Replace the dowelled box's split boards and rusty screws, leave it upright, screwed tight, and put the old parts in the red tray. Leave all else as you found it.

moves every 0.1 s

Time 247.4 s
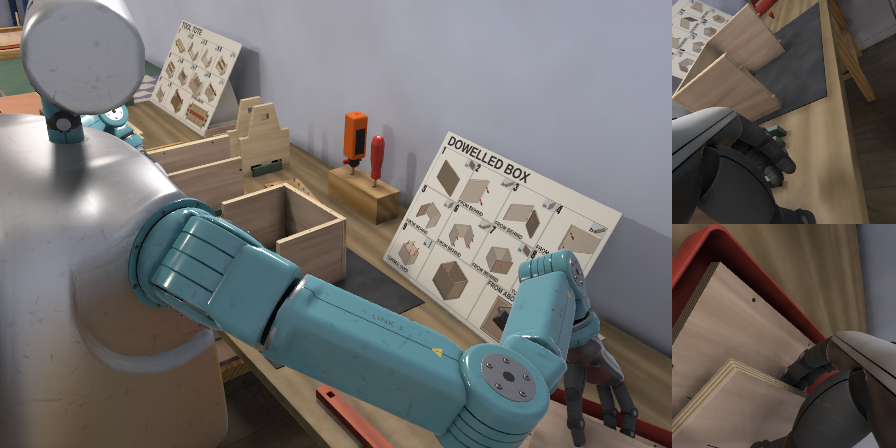C529 R588673405492572431585541533054t514514625i521579625m504588624e538622366 L402674566499600500408500540037t514479625i521428625m504428625e346634520

R500500501m500494501
R502500506m500493501
R504500511m499493501
R505500513m499494501
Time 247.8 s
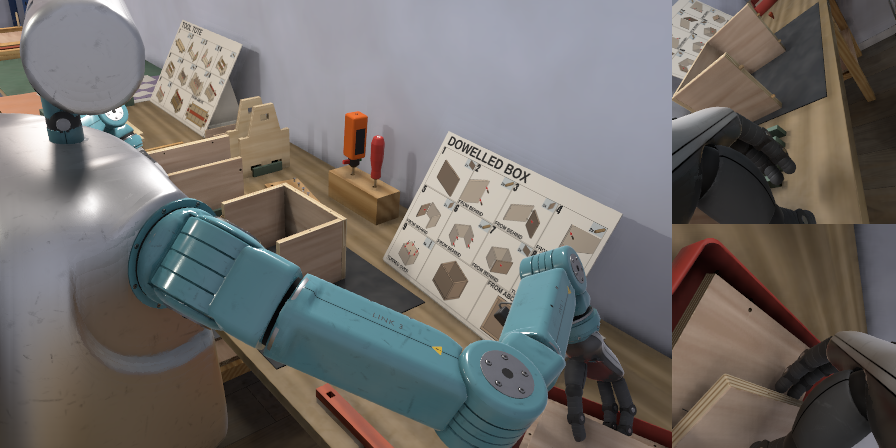C529 R589673408492572431585541533050t515514625i521579625m504581625e538623368 L402674566499600500408500540037t514479625i521428625m504428625e346634520

R505499513
R506498514m500497500
R506496515m500499500
R506496515m501501500
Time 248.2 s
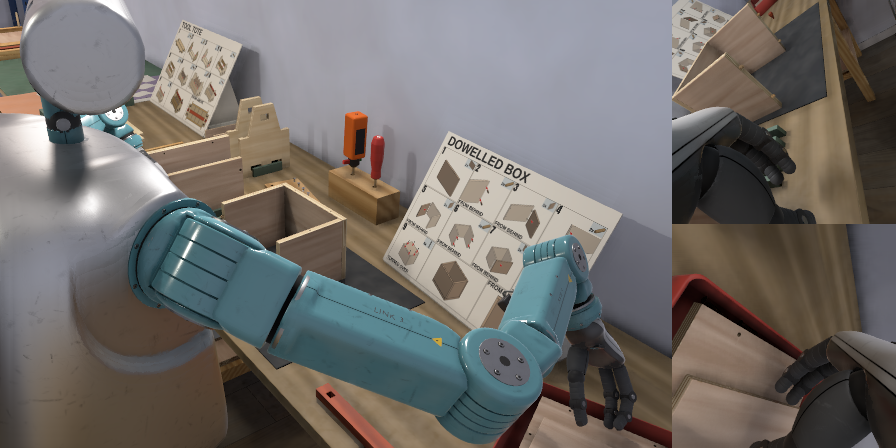C529 R591672414492572431585541533049t515514625i521579625m504577625e539624375 L402674566499600500408500540037t514479625i521428625m504428625e346634520

R506492514
R504477509m500502500
R501464504m500501500
R500471500
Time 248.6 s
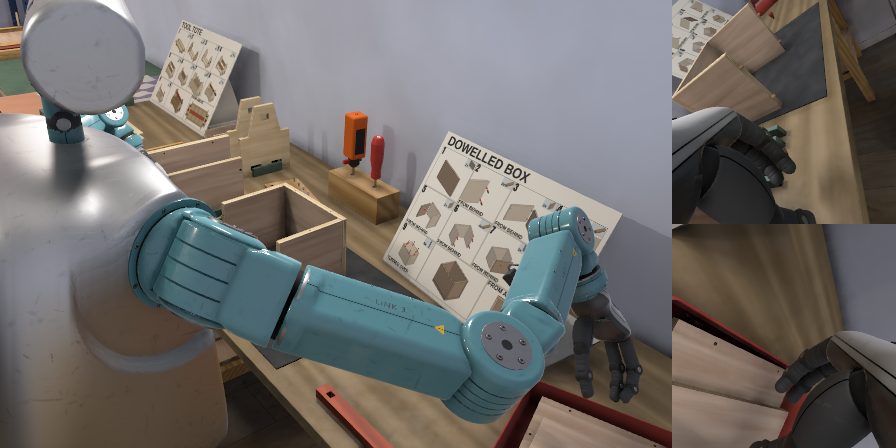C529 R593663417492572431585541533049t515515625i521579625m504579625e540622380 L402674566499600500408500540037t514479625i521428625m504428625e346634520

hold
hold
hold
hold
R491496525512500497500t500503500i500497500m500497500 L500500498
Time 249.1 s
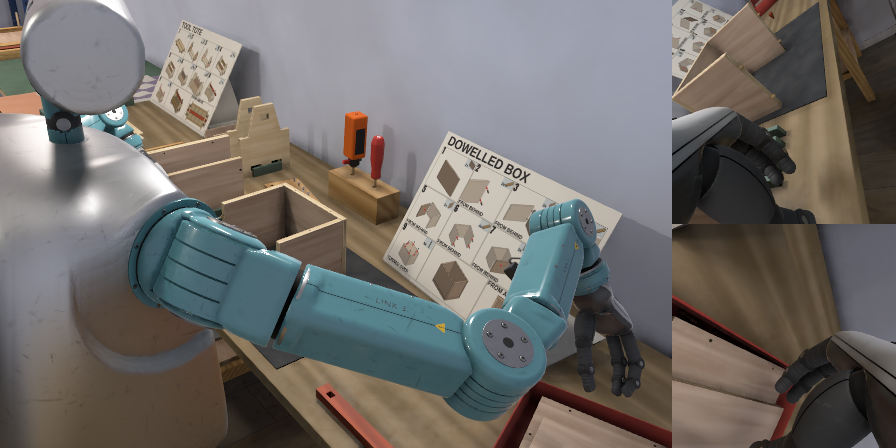C529 R593660417492572431585541533049t515515625i521579625m504579625e541621380 L402674566499600500408500540037t514479625i521428625m504428625e346634520

R483492549523500495500i500498500m500499500 L500500497
R478490559527500494500t501514498i500491499m500495499 L500500496
R477491558527500494500t500503500i500497500m500497500e497508505 L500499496
R473492555527500497500t501511498i500492499m500495499 L501499496
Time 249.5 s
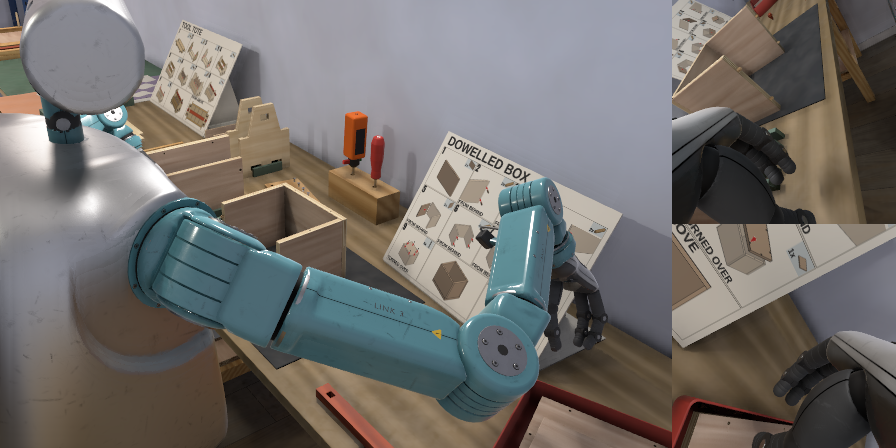C529 R585657440499592461588520544035t515523624i521573625m504575625e539624382 L402674565499600500408500540037t514479625i521428625m504428625e344634519

R467493552527501502500t500496501i500501501m500499501 L500500496
R461494549527501506500 L500500496
R458494546526501508500 L500499497
R457494544525501509500 L500499496
